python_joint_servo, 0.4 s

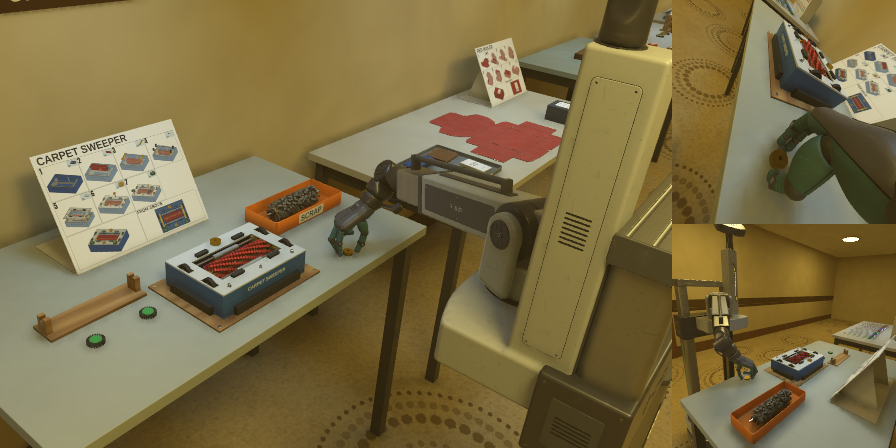R joints 28 76 99 37 -77 -97, 587 -160 9, -1 -1 -100, 50 87 -1, 38, tips 15 22 122, 24 74 123, 6 74 123, -9 31 78, -18 32 70. Torso joints 710. Base. Camera -285 1101 912, 52 -71 -48, -78 -62 8
arm.servo_j([0.485, 1.321, 0.099, 0.651, -1.351, -1.694])
arm.gripper.move(0.038)
arm.move_thumb(0.015, 0.022, 0.122)
arm.move_index(0.024, 0.074, 0.123)
arm.move_middle(0.006, 0.074, 0.123)
arm.move_ring(-0.009, 0.031, 0.078)
arm.move_little(-0.018, 0.032, 0.070)
torso.move(0.710)
base.move(0.000, 0.000, 0.000)

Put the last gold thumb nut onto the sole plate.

arm.servo_j([0.485, 1.320, 0.100, 0.651, -1.349, -1.695])
arm.gripper.move(0.031)
arm.move_thumb(0.015, 0.026, 0.122)
arm.move_index(0.024, 0.071, 0.123)
arm.move_middle(0.006, 0.070, 0.123)
